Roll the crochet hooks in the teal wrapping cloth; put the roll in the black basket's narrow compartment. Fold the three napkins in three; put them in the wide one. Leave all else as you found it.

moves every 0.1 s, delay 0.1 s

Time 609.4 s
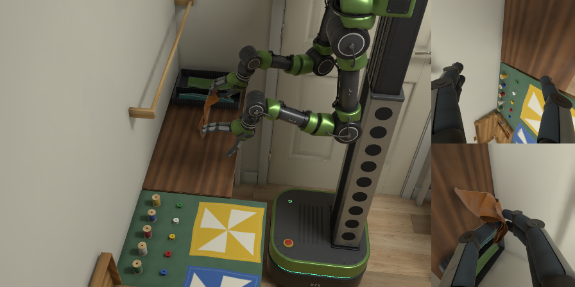C543 R498820679418556512445417507000t500491647i512506648m488507648e610801706 L503824605422561511561579491126t500575645i512426647m488426646e619800600

R483471517500500502500
R485474519500500502500
R487477521501500502500
R489480524501501502500
R491483527501501502500
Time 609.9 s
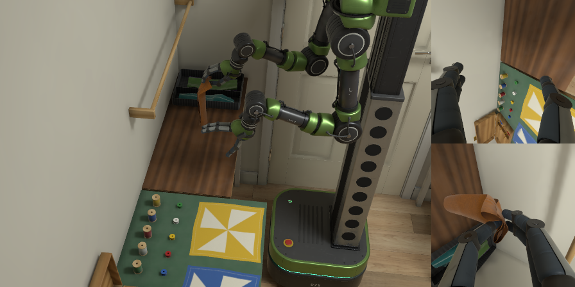C543 R491809687416554512447416507000t500491647i512506648m488507648e604800705 L503824605422561511561579491126t500575645i512426647m488426646e619800600

R493487530500500502500
R496490533500500502500
R498493536500500502500
R500494537
R500495538500500502500
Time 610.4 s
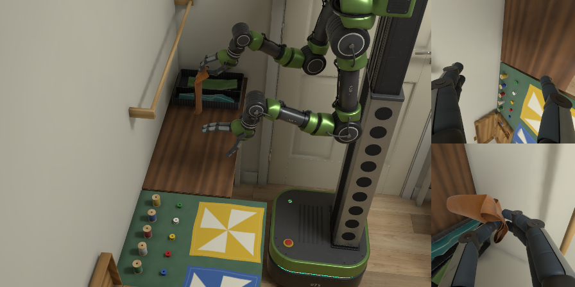C543 R489805701415552512449414507000t500491647i512506648m488507648e603800707 L503824605422561511561579491126t500575645i512426647m488426646e619800600

R500496539
R500497539501500502500
R501497539501501502500
R501497539
R501497539500501502500
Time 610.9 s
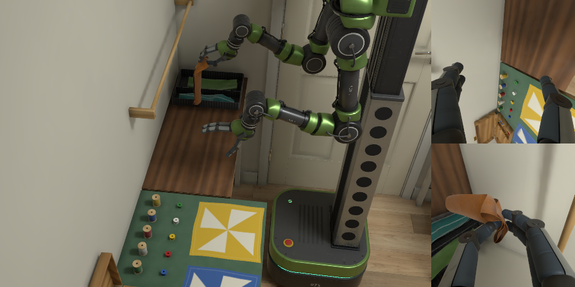C543 R489804717414550512451413507000t500491647i512506648m488507648e605800710 L503824605422561511561579491126t500575645i512426647m488426646e619800600

R500497539
R499497539501500502500
R498497539
R497498539
R496498538500500501500
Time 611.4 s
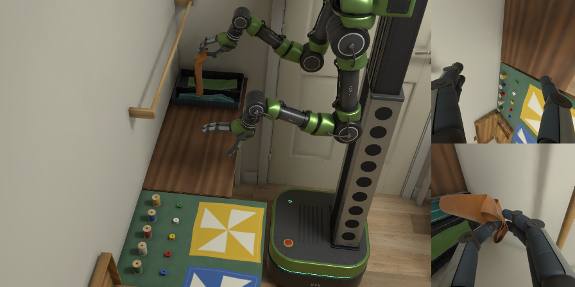C543 R488803733413548512453412506000t500491647i512506648m488507648e604800713 L503824605422561511561579491126t500575645i512426647m488426646e619800600

R495498538500501502500
R494499538
R493500537
R491500537501500501500
R490501537500500501500
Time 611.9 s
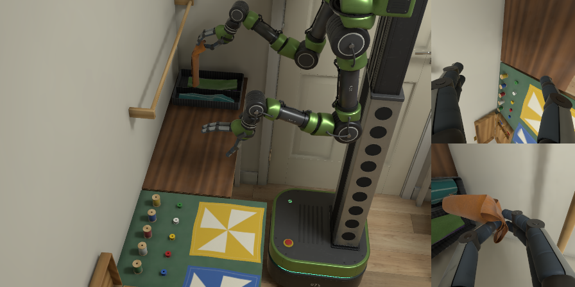C543 R485803748412546512454411506000t500491647i512506648m488507648e599799717 L503824605422561511561579491126t500575645i512426647m488426646e619800600

R490502536500500501500
R489502535500500502500
R488504533
R487504532
R487506528
